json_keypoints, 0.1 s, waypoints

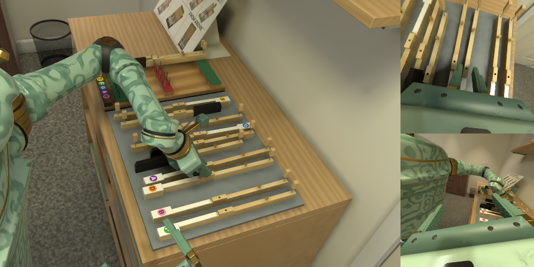R 395 -62 241, -41 91 -7, 83 41 38, 110. L 562 256 68, 58 16 -80, 26 -97 0, 23. Base. Camera 399 -382 814, 15 71 -69, 99 -12 10
{"right": {"points": [444.8, -170.8, 249.2, 341.5, -88.1, 215.8, 449.4, -35.4, 265.6]}, "left": {"points": [491.8, 237.0, 163.5, 567.2, 235.1, 67.7, 556.0, 276.7, 67.8]}, "base": [0.0, 0.0, 0.000]}

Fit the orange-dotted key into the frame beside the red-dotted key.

{"right": {"points": [444.7, -170.5, 248.5, 341.4, -87.8, 215.2, 449.2, -35.1, 265.2]}, "left": {"points": [492.0, 237.2, 154.7, 567.5, 235.1, 58.9, 556.4, 276.8, 59.0]}, "base": [0.2, -0.1, 0.001]}
